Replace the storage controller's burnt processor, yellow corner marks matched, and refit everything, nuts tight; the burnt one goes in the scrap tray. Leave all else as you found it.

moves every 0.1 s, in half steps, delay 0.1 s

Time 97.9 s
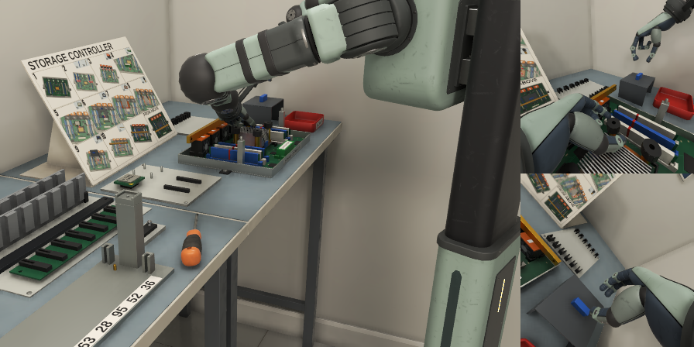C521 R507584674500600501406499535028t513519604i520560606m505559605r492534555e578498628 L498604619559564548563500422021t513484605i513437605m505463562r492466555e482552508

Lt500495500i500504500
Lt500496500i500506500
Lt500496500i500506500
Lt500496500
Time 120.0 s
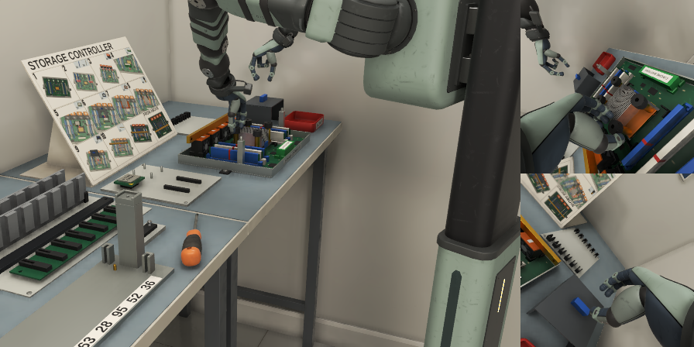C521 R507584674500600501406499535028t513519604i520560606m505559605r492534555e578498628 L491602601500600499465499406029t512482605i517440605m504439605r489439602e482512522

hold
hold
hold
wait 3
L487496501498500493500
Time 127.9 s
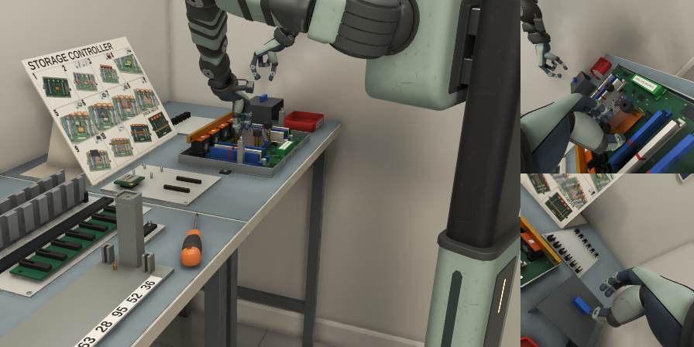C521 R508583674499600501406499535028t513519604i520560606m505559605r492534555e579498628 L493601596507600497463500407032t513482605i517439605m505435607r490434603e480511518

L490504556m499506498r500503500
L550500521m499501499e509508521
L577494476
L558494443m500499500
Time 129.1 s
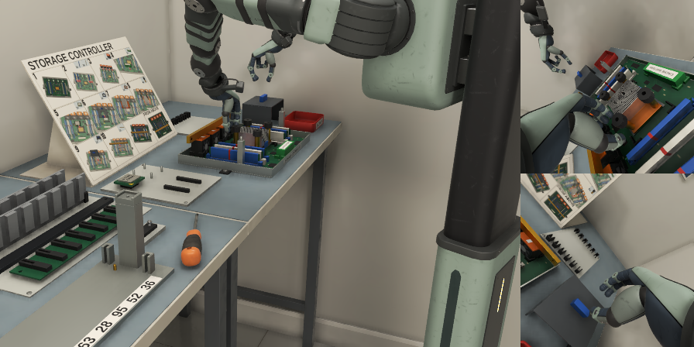C521 R506584674500600501406500535028t513519604i520560606m505559605r492534555e578498628 L489602602503600498465499406030t513482605i517439605m503440605r489440602e482513522

L511498493
hold
hold
hold
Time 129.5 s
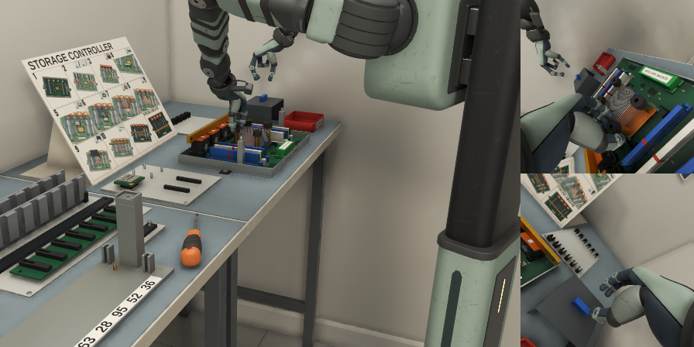C521 R507584674500600501406499535028t513519604i520560606m505559605r492534555e578498628 L491602601500600500465500406030t513482605i517439605m503440605r489439602e482511521

hold
L501498496500530500500t499495500i500504500m500504500r500504500
L499500497500554500500t499494500i500506500m500505500r500505500
L500500500500540500500t500494500m500505500r500505500
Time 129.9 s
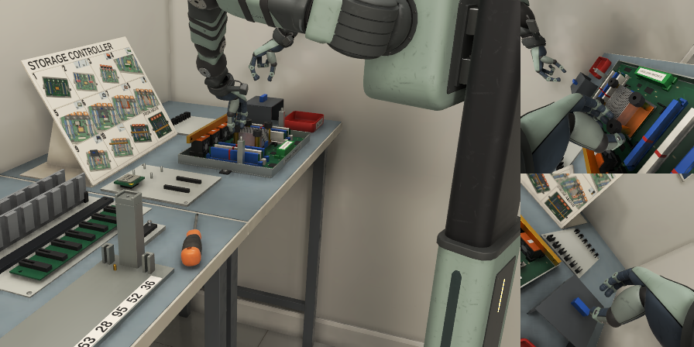C521 R507584674500600501406499535028t513519604i520560606m505559605r492534555e578498628 L491602601500600499452500412026t513480605i517441606m503441605r489440602e482512522

Lt500494500i500506500m500505500r500505500
Lt500499500i500506500m500505500r500505500
L501498496i500506500m500505500r500505500
Lt500499499i500501499m500505500r500505500
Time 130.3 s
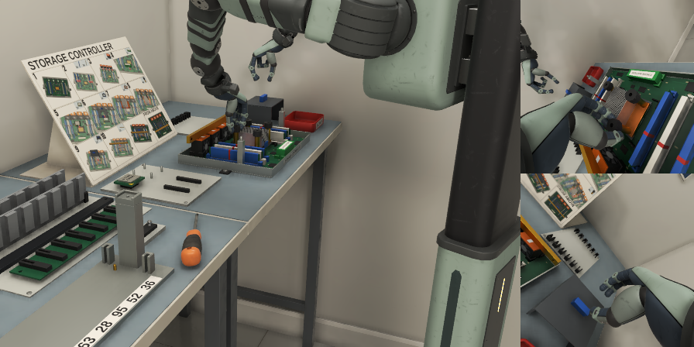C521 R507584674500600501406499535028t513519604i520560606m505559605r492534555e578498628 L491602601500600499442500419018t513477605i517446606m503448605r489447602e484512525

Lm500505500r500505500
Lt500493498i500506498m500501499r500506500
Lt501487497i500510498m500501499r500505500
Lt501483495i500512497m500502498r500504500
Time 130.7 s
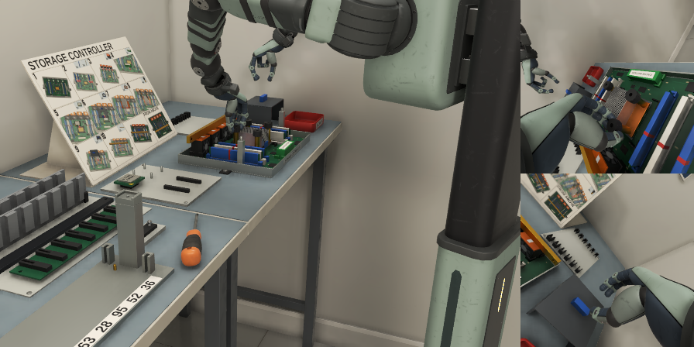C521 R507584674500600501406499535028t513519604i520560606m505559605r492534555e578498628 L491602601500600499442500419016t513477605i518447605m503450605r489453602e484512525

Lt501484496
hold
Li499512496m501503498
L501496498
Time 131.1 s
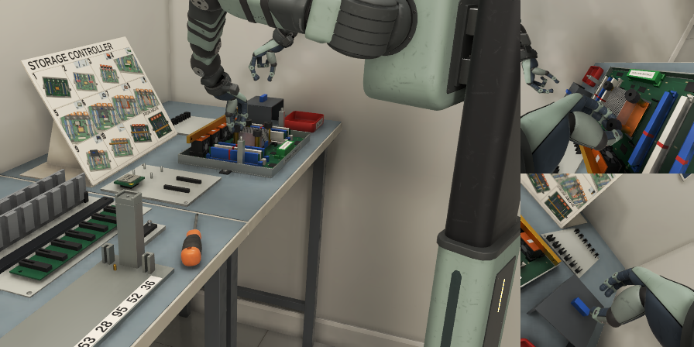C521 R507584674500600501406499535028t513519604i520560606m505559605r492534555e578498628 L491602601500600499442500418014t513475605i519447606m503450605r489456602e483512525

L501492498
L503492499500498500500t501485495m500504499
L503492499502492501500t502483494i498514495e496504494
L501492498502464501500t502481493m500505498e488502476
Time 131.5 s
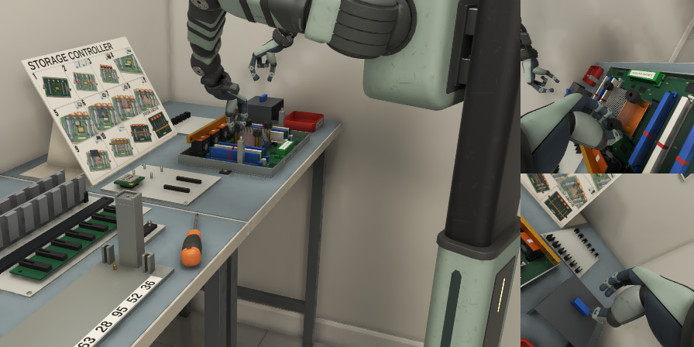C521 R507584674500600501406499535028t513519604i520560606m505559605r492534555e578498628 L491602601500600499443499418014t513475605i519448606m503450605r489456602e484512525

L501492498500432500500i498514495
L501492498500412500500
L500494500500406500500
L500494500499402502500
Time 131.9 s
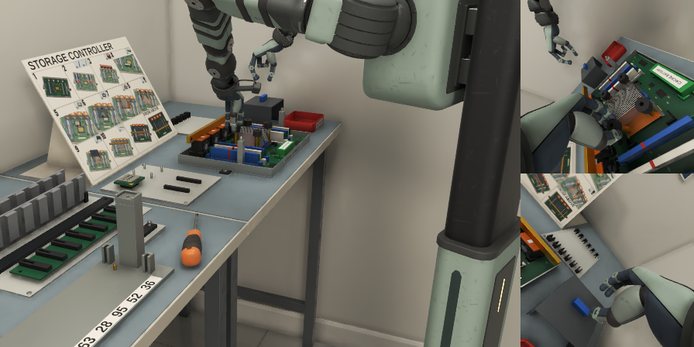C521 R507584674500600501406499535028t513519604i520560606m505559605r492534555e579498628 L491602601501600499493499400013t512475604i518447606m503450605r489456602e481511520

L503498497497400501500e522504544
L501500498500400500500
L501500498500410500500
L501500498499444502500
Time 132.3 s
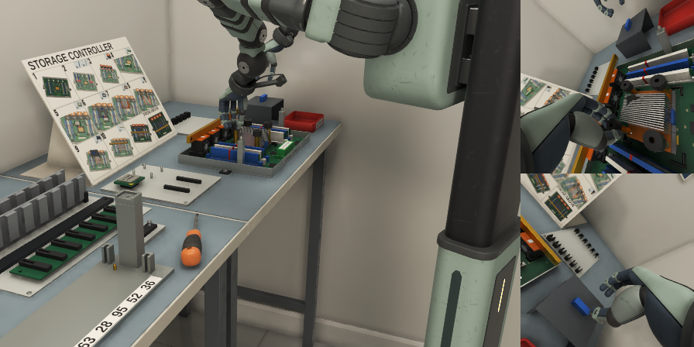C521 R507584674500600501406499535028t513519604i520560606m505559605r492534555e578498628 L490600601500600500562500421013t512475604i518447606m503450605r489456602e485511528

L501500496499480502500
hold
hold
hold
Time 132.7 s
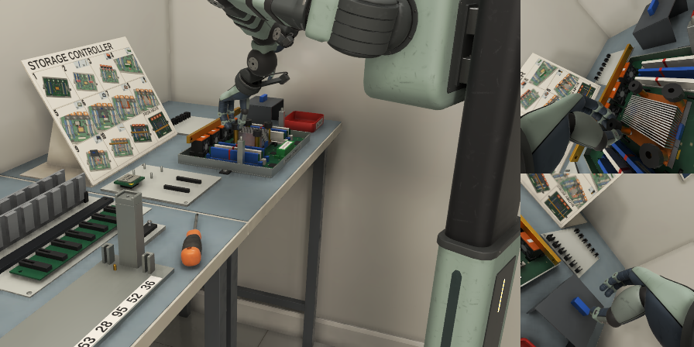C521 R507584674500600501406499535028t513519604i520560606m505559605r492534555e578498628 L490600601499600500574501432013t512475604i518447606m503450605r489456602e489512534

hold
L501500498
L501502498
hold
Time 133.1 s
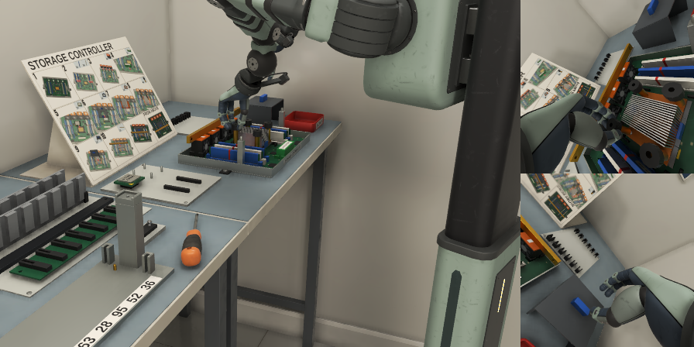C521 R507584674500600501406499535028t513519604i520560606m505559605r492534555e578498628 L490601601499600500574500432013t512475604i518447606m503450605r489456602e489512534

hold
Lt504482494i499515495
hold
L501490498
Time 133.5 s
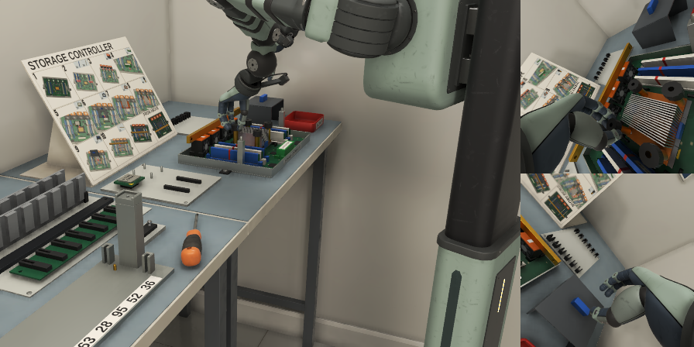C521 R507584674500600501406499535028t513519604i520560606m505559605r492534555e578498628 L490601601499600500574500432013t513475604i518447606m503450605r489456602e490512534

L501476498
L498456495
L493436489
L478432475500504500500
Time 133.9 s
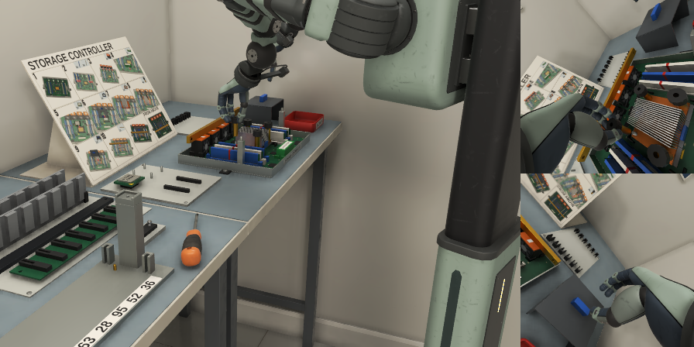C521 R507584674500600501406499535028t513519604i520560606m505559605r492534555e578498628 L490594601499600500574501432013t513475604i519447606m503451605r489456602e489509533

L454450453502512501500
L436474438502514501500e451492403
L426490430504516500500
L427498428504516500500
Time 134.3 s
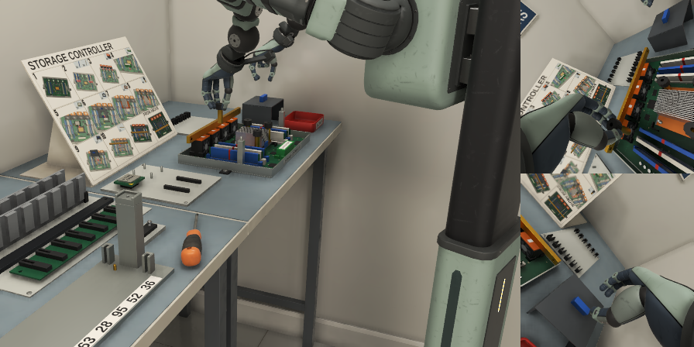C521 R507584674500600501406499535028t513519604i520560606m505559605r492534555e578498628 L479585591499600501568501427013t513475604i519447606m503451605r489456602e483502518

L427500428502516501500
L430500431502516501500
L430500431504516501500
L430508431504516501500
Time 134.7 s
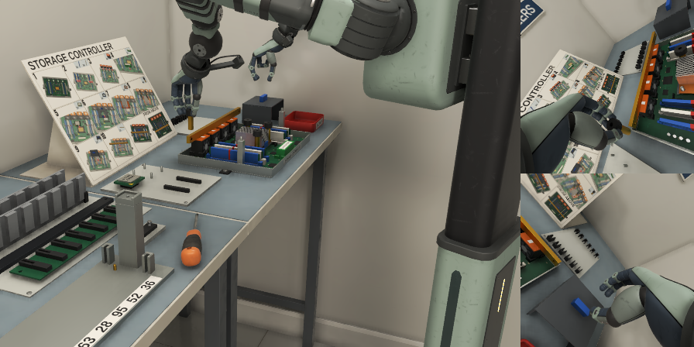C521 R507584674500600501406499535028t513519604i520560606m505559605r492534555e578498628 L463586575500600503558503419013t513475604i519447606m503451605r489456602e476504495

L433524434502516501500e496536430
L448546451502512501500
L470566472502506501500t502482494i498516494
L490564488
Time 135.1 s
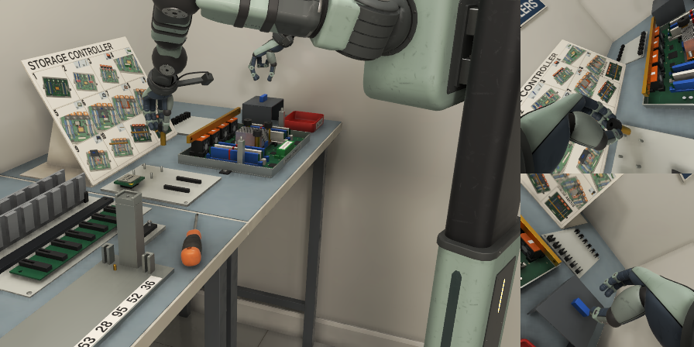C521 R507584673500600501406499535028t513519604i520560606m505559605r492534555e578498628 L450593563500600505550505414013t513475604i519447606m503451605r489456602e475511479

L500548496
L503526499
L504510500
hold
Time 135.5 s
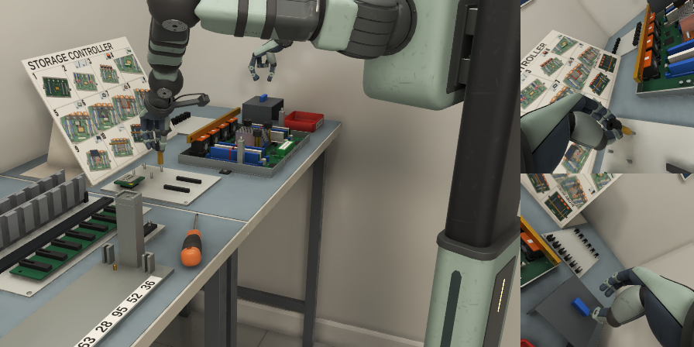C521 R507584674500600501406499535028t513519604i520560606m505559605r492534555e578498628 L449603562500600505550505413013t513475604i517447606m503451605r489456602e474516480

L503498499500502500500
hold
hold
L504498501
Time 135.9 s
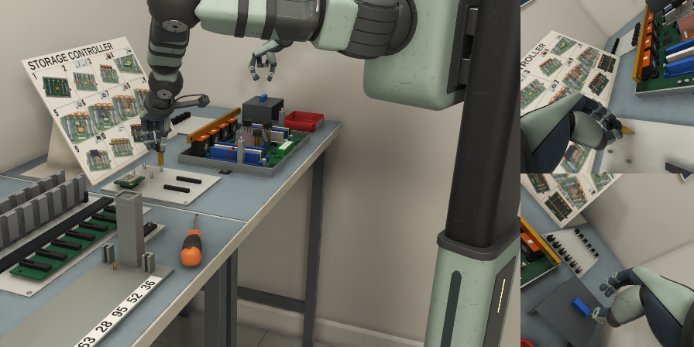C521 R507584674500600501406499535028t513519604i520560606m505559605r492534555e578498628 L449603562500600505549505413013t513475604i517447606m503451605r489456602e474516480

L504500500499500502500
L504502500
L503504499
L503506499
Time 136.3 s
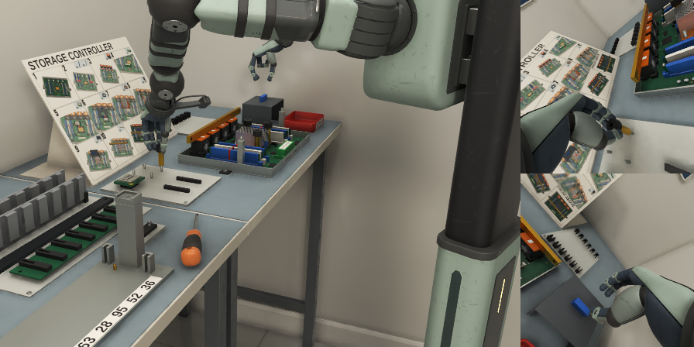C521 R507584674500600501406499535028t513519604i520560606m505559605r492534555e578498628 L450604562499600505549505413013t513475604i517447606m503451605r489456602e474516481

L503508499t501482494
L503510499
L503512499
L503510499
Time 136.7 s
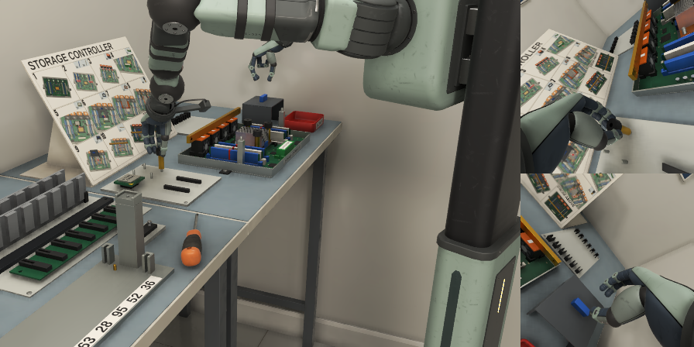C521 R507584674500600501406499535028t513519604i520560606m505559605r492534555e578498628 L450606562500600505549505413013t513475604i517447606m503451605r489456602e474517481

L503508499
hold
hold
hold
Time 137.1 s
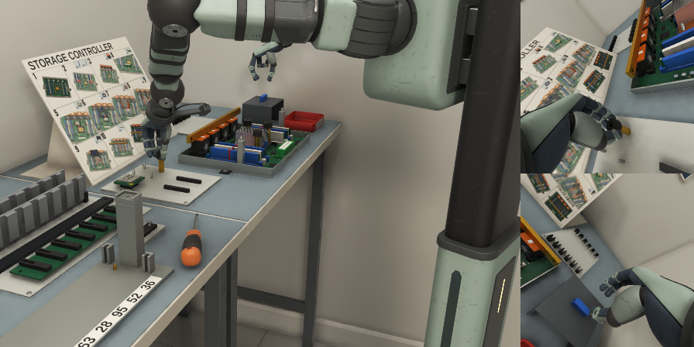C521 R507584674500600501406499535028t513519604i520560606m505559605r492534555e578498628 L450608562499600505549505413013t513475604i517447606m503451605r489456602e474519482

hold
hold
L502496501
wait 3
Lt500491498i500508498m500502500
Lt500501500i500501500m500501500
